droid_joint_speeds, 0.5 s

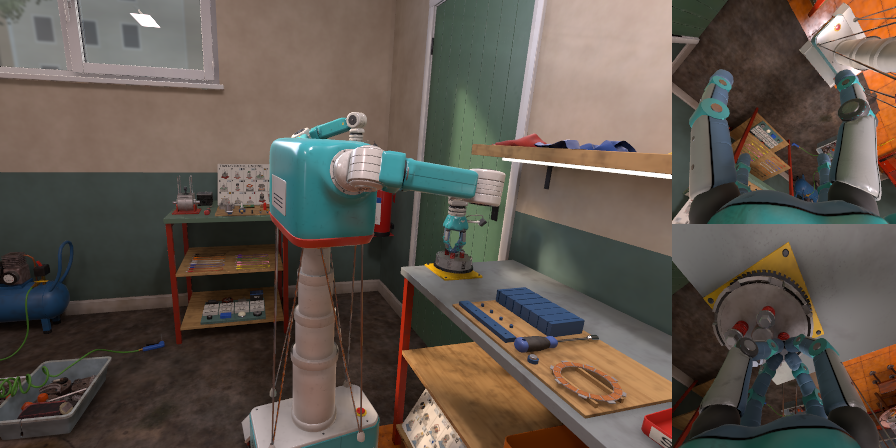R joints 77 36 -78 88 -97 81 57, 479 -115 95, 0 0 -100, -99 -17 0, 7, tips 0 -10 122, 11 0 122, 0 10 122, -11 0 122. L joints 53 93 -20 129 -65 106 -34, 299 363 330, 0 0 -100, 0 -100 0, 126, tips 0 73 123, 73 0 123, 0 -73 123, -73 0 123. Torso joints 468. Base. Camera -366 -1096 482, 36 90 -24, 93 -36 3

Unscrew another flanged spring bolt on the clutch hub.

[0.04, 0.02, -0.06, 0.00, 0.05, -0.05, -2.07, 1.00, 0.000, 0.009, -0.005, -0.011, 0.000, -0.009, 0.000, -0.012, -0.009, 0.012, 0.000, -0.010, 0.00, 0.00, 0.00, 0.00, 0.00, 0.00, 0.00, 0.00, 0.000, 0.000, 0.000, 0.000, 0.000, 0.000, 0.000, 0.000, 0.000, 0.000, 0.000, 0.000, 0.000, 0.000, 0.000, 0.000]
